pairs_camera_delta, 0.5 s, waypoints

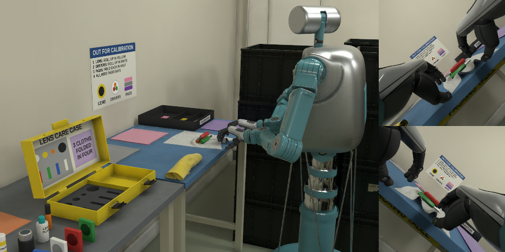R 209 51 2169, -65 65 40, -69 -72 5, 29, tips 15 26 124, 21 68 125, 4 71 125. L 165 81 2053, -53 61 58, 59 76 -26, 31, tips 15 -25 124, 21 -70 125, 4 -73 125. Base. Camera 1462, 1 -97 -26

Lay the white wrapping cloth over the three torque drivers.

R: position x=-21 y=+0 z=+7 rotation rx=+0.3 ry=+0.3 rz=+1.8 grip=-1 thumb thumb_x=+0 thumb_y=-1 thumb_z=+1 index index_x=+1 index_y=-1 index_z=+0 middle middle_x=+0 middle_y=-2 middle_z=+0 | L: position x=+0 y=+0 z=+2 rotation rx=+1.3 ry=-0.1 rz=+1.7 grip=-6 thumb thumb_x=+0 thumb_y=-3 thumb_z=+0 index index_x=+0 index_y=+1 index_z=-1 middle middle_x=+0 middle_y=+1 middle_z=+0
